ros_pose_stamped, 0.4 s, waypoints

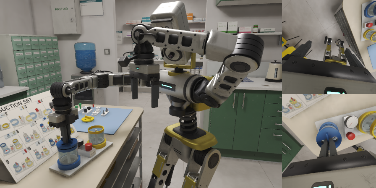R 571 -86 133, 0 1 -100, -86 -51 0, 5. L 361 182 332, 0 0 -100, 0 -100 0, 110. Base. Camera 715 728 520, -51 -82 -25, -85 53 -1
right_pose: {position: {x: 0.5714, y: -0.0859, z: 0.1327}, orientation: {x: -0.868, y: 0.497, z: 0.003, w: 0.001}}
right_gripper: {position: 0.0052}
left_pose: {position: {x: 0.3606, y: 0.1820, z: 0.3325}, orientation: {x: 1.000, y: 0.000, z: 0.000, w: 0.000}}
left_gripper: {position: 0.1100}
base: {forward: 0.0000, left: 0.0000, turn_left: 0.000}

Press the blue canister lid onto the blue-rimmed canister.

right_pose: {position: {x: 0.5714, y: -0.0858, z: 0.1156}, orientation: {x: -0.868, y: 0.497, z: 0.003, w: 0.002}}
right_gripper: {position: 0.0004}
left_pose: {position: {x: 0.3605, y: 0.1820, z: 0.3325}, orientation: {x: 1.000, y: 0.000, z: 0.000, w: 0.000}}
base: {forward: 0.0001, left: 0.0000, turn_left: 0.000}
